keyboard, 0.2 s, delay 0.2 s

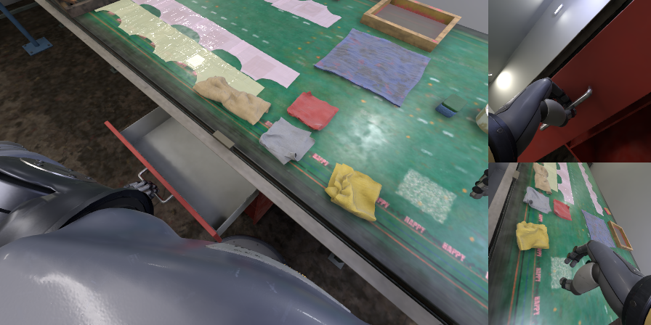R 442 345 99, 0 100 0, -30 0 95, 31, tips 15 24 124, 24 69 126, 6 70 125, -10 40 66, -21 39 59. L -325 694 244, 46 67 58, -49 74 -46, 0, tips 15 -39 123, 17 -54 125, 4 -54 125, -13 -57 122, -29 -52 110. Base. Head 22 62. Camera 1347, 0 88 47, 100 0 0

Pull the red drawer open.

L> a4 f1 s4
